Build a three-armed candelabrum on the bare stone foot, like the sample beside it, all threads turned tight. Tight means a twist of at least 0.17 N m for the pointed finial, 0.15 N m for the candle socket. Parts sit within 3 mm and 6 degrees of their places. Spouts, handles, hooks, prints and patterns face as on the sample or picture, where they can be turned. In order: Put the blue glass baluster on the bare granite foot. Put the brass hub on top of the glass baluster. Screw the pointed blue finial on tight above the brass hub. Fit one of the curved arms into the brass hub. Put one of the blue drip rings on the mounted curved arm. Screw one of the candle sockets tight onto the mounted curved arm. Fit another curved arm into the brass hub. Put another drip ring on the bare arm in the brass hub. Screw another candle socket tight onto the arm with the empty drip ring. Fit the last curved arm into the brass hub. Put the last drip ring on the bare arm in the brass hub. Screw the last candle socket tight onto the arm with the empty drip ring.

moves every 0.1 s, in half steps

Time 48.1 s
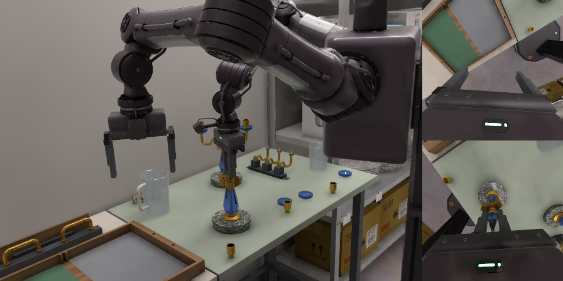C517 R506615546500600500460500592022e549508595 L460579465500600500599500513110e509503410

R501498503500560500504
R501498503500594500500
R501498503500606500500e495528511
R499498504500608500500
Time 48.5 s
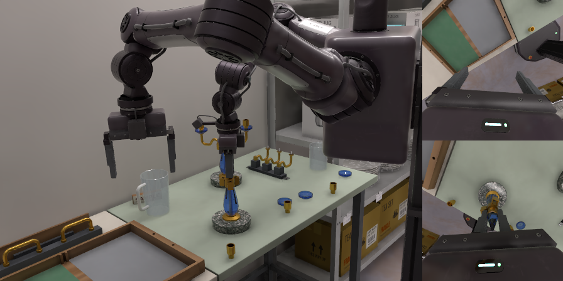C517 R506615546500600500509500600022e549513598 L460579465500600500599500513110e509502410

R499500504500610500500
R501500506500610500500e498526511
R501500506500610500500
R501500506500610500500e499506502
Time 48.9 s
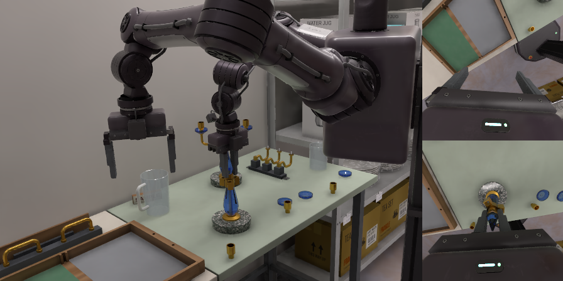C517 R505615546500600500586500552022e548519600 L460579465500600500599500513110e509502410

R503500507500610500500e500500500
R503500507500608500500e500502500
R503500507500608500500e500500500
R503500507500610500500e499506502
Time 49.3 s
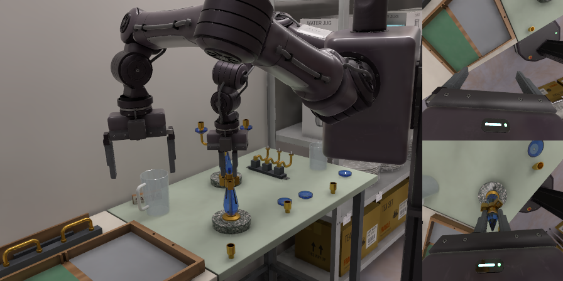C517 R505615546500600500596500472022e549518600 L460579465500600500599500513110e509503410

R505500506500610500500e498502499
R505500506502610501500e499506502
R505500506502608501500e498500496
R505500506500608500500e498502499
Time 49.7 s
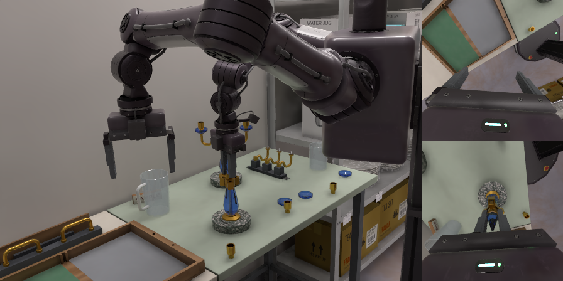C517 R505615546500600500553500415022e549519600 L460579465500600500599500513110e509503410

R507500505500608500500e498514503
R507500505500592500500
R508500503500550500500
hold
